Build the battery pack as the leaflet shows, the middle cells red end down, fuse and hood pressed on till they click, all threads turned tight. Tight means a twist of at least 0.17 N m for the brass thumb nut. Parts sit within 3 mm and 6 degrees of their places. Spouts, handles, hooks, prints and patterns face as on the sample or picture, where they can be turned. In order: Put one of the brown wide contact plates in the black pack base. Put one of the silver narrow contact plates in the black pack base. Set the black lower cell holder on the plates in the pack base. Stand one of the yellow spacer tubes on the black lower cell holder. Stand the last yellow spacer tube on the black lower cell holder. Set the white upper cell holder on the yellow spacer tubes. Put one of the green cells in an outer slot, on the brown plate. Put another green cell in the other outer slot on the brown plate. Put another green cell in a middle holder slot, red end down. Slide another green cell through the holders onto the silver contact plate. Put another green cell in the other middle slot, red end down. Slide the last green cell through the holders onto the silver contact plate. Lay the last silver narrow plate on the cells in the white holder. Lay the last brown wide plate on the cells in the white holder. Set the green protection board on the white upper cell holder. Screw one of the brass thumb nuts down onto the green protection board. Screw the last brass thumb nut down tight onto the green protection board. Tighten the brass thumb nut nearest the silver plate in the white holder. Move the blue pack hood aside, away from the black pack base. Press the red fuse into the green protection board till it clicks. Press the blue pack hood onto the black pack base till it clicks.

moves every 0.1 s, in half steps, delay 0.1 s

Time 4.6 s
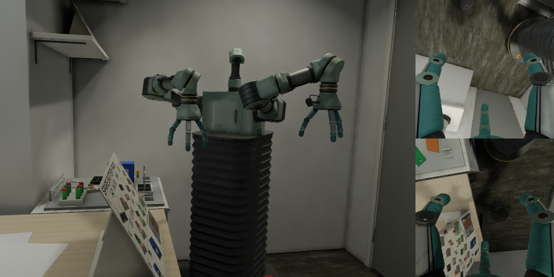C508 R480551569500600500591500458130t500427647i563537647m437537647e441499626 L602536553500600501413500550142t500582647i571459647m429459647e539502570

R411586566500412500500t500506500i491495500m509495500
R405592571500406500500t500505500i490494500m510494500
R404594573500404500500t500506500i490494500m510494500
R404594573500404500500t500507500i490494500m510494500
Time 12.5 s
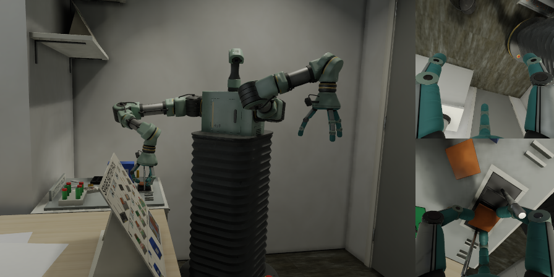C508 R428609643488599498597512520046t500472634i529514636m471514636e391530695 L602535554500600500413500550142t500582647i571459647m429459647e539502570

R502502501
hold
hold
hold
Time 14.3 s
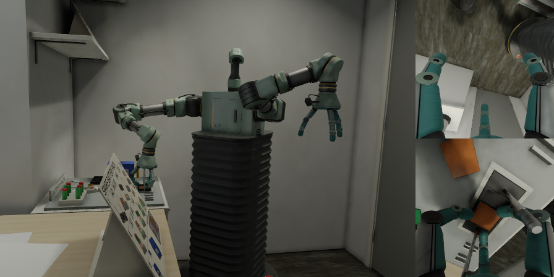C508 R428612642489599497597512520048t500470634i529514637m470514637e392532695 L602535554500600500413500550142t500582647i571459647m429459647e539502570

Ri501501502
Ri502501502m499501502
hold
R502498501
R502496501m498502501
R502494501t500496500i507504507m494504507
R502490501i508505508m493504508
R500488503i508505507m493504507
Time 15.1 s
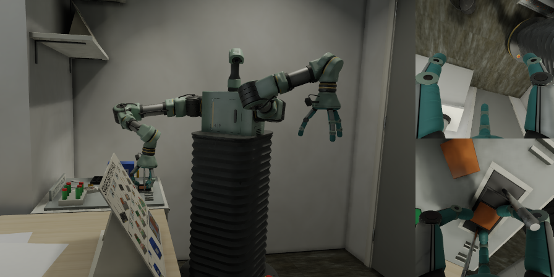C508 R428611642489599497597511520050t500469634i530514639m470515639e392532695 L602535554500600500413500550142t500582647i571459647m429459647e539502570

R500488503m501499498
R500486503t500498502i503503500m505497493
R502484501t500497503i496499494m505499492
R502488501t500497503i494498492m502501496
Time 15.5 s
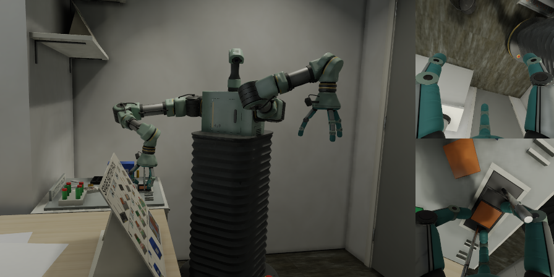C508 R428610642489599498597511520059t500466635i537519646m467516642e391531695 L602535554500600500413500550142t500582647i571459647m429459647e539502570

R502492501t500499502i496499494
hold
Ri500501499
Rm499501500
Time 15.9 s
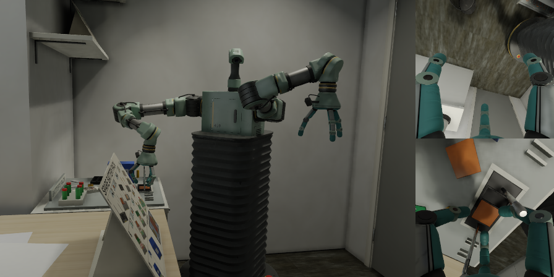C508 R428608642489599498597512520056t500463638i532517638m469517638e391530696 L602535554500600500413500550142t500582647i571459647m429459647e539502570

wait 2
R502472501
R502444501
R502406501
R499384502
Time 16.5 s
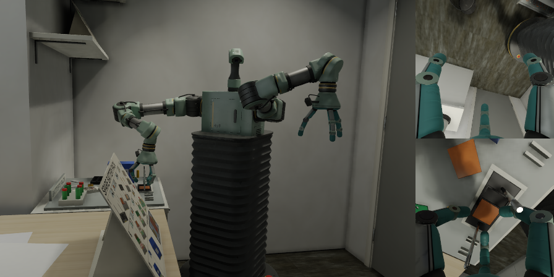C508 R428604642489599497597512520057t500463638i532518638m468518638e391527696 L602535554500600500413500550142t500582647i571459647m429459647e539502570

R496382502500504500500
R486396502500508500500
R462432504500516497500
R434468505500528497500e497484548
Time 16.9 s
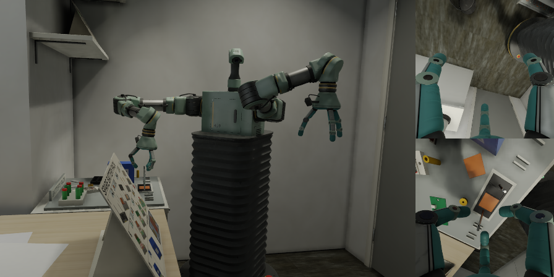C508 R427588642489599497598512519057t500464638i532518638m468518638e390520698 L602535554500600500413500550142t500582647i571459647m429459647e539502570

R398504506498542496500e497502565
R371524509496552495500e500510567
R353536510495560494500
R344540511495564494500
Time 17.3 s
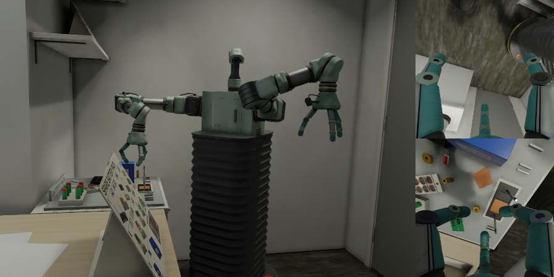C508 R411587643491600499600509496057t500464638i532518638m468518638e390519710 L602535554500600500413500550142t500582647i571459647m429459647e539502570

R342542512496566495500
R342542512498566493500
R342542512498566493500
R342540512498566496500
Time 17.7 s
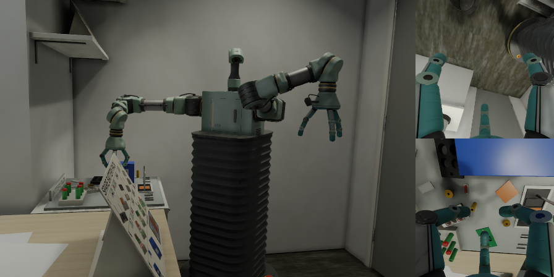C508 R389593645495600499594505465057t500464638i532518638m468518638e391522715 L602535554500600500413500550142t500582647i571459647m429459647e539502570

R342540512498566496500
R344538511500564497500
R357538511500560497500
R376536510500552497500
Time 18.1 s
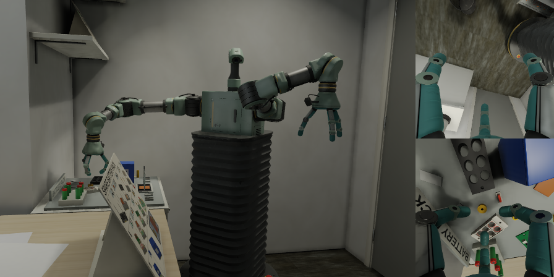C508 R364600646498600500576501434057t500464638i532518638m468518638e391525711 L602535554500600500413500550142t500582647i571459647m429459647e539502570

R408534506500540497500
R439534505500526500500
R468528503
R486520502500506503500
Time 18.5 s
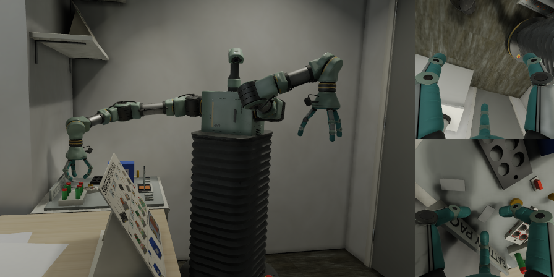C508 R347606647501600500557500418057t500464638i532518638m468518638e391530700 L601535554500600500413500550142t500582647i571459647m429459647e539502570

R497510500
R502504501
hold
R504498501
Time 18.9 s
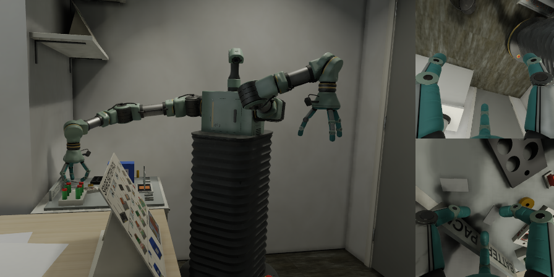C508 R345609648500600500555500416057t500464638i532518638m468518638e391532698 L602535554500600500413500550142t500582647i571459647m429459647e539502570

hold
hold
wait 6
R504506501
R504516501500498500500
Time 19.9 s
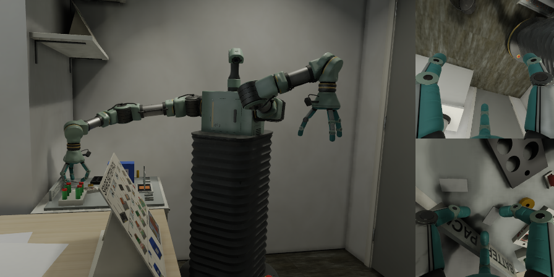C508 R345609648500600500555500416057t500464638i532518638m468518638e391532698 L602535554500600500413500550142t500582647i571459647m429459647e539502570

R504520501
R504516501
R503512502
R503508502
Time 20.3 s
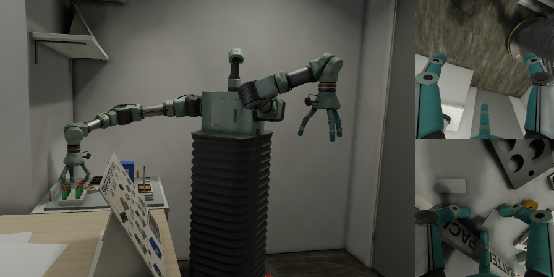C508 R345612647500600500556500417057t500464638i532518638m468518638e392533697 L601535554500600500413500550142t500582647i571459647m429459647e539502570

R503506502
hold
hold
hold
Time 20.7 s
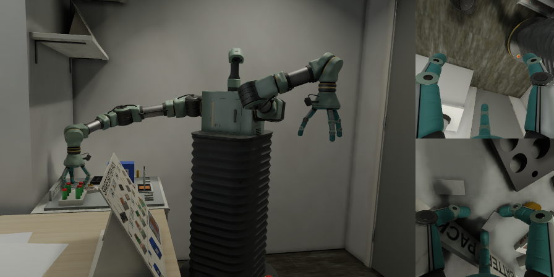C508 R345614648500600500556500417057t500464638i532518638m468518638e392534697 L602535554500600500413500550142t500582647i571459647m429459647e539502570

R503500502
R503502502
Rt500500499
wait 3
Rt500502499i497499496m503498496
Rt500504498i498500500m502499500
Rt500504499i495497499m505497499
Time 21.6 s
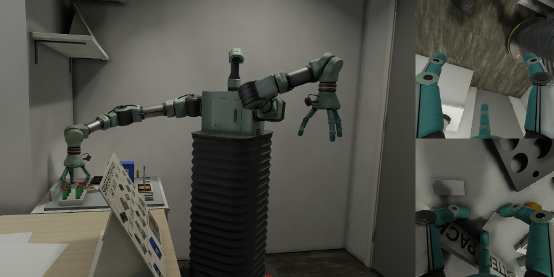C508 R345614648500600500556500417055t500464637i531517636m469518637e392534697 L602535554500600500413500550142t500582647i571459647m429459647e539502570

R504500501t500507498i492495498m508496498
R504500501t500503499i494497498m506497498
Rt500501500m505498498
Rm506498498
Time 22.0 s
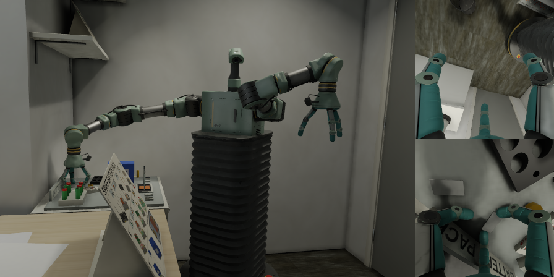C508 R345615648500600500556500417047t500470634i529515636m471515636e392535697 L602535554500600500413500550142t500582647i571459647m429459647e539502570

Rt500501500i494498498m507498498
Rt500502499i493498497m508498497
R502500501500500500500t500503499i492497497m508497497
Ri491497497m509497497
hold
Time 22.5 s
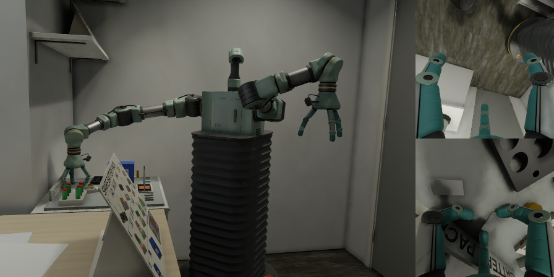C508 R345615647500600500556500417045t500472634i529514635m471514635e392535696 L602535554500600500413500550142t500582647i571459647m429459647e539502570

Ri491498497
hold
R502500504
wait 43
R502474504
R503444502
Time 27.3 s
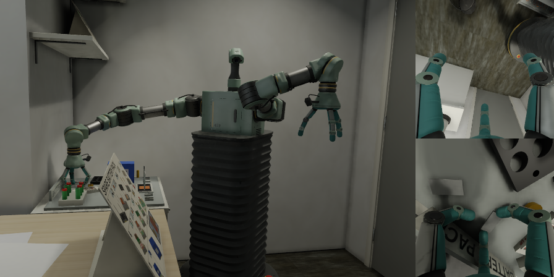C508 R345615647500600500556500417045t500473634i529514635m471514635e392535696 L602535554500600500413500550142t500582647i571459647m429459647e539502570

R513404502500502500500
R529378504500504500500e490432540
R562378507500508500500
R594396510500512500500
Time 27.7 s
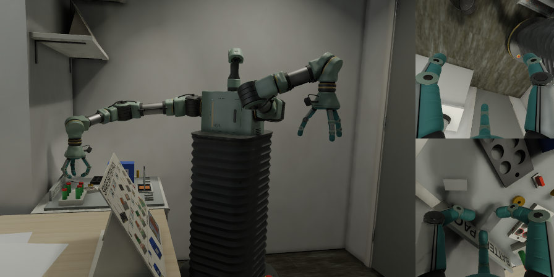C508 R347601648500600500555500416044t500473634i529513635m471513635e391529701 L601535554500600500413500550142t500582647i571459647m429459647e539502570

R629426514500516500500
R651448518500520500500
R666462519500522500500
R673468519500524500500
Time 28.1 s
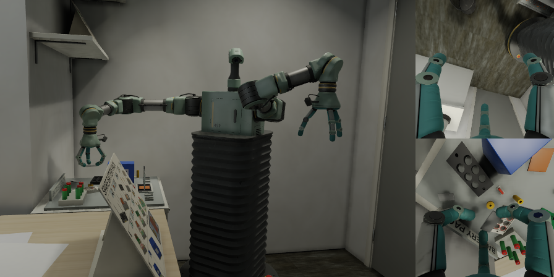C508 R366590650499600500547500412044t500473634i529513635m471513635e391521714 L602535554500600500413500550142t500582647i571459647m429459647e539502570

R674470517501524498500
R676470518500524497500
R674472517500524497500
R671476518500524497500
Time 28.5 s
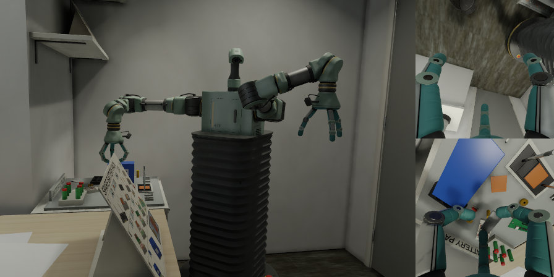C508 R396585653499600500534500406044t500473634i529513635m471513635e392521723 L602535554500600500413500550142t500582647i571459647m429459647e539502570

R661490518501522498500
R642510516501518498500e493508462
R612548511501514498500e493520460
R578584508500510497500e499540462 L502498501
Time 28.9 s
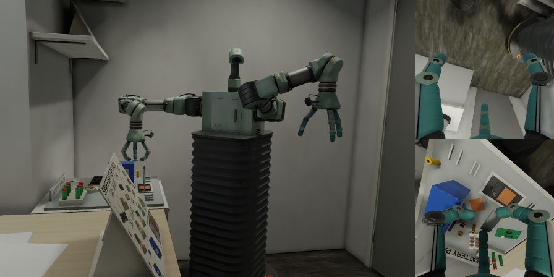C508 R417584655499600500524500403044t500473634i529513635m471513635e391521720 L602535554500600500413500550142t500582647i571459647m429459647e539502570

R548610506e502570477
R524618505e508586489
R510604503e510580497
R503582502e510564500
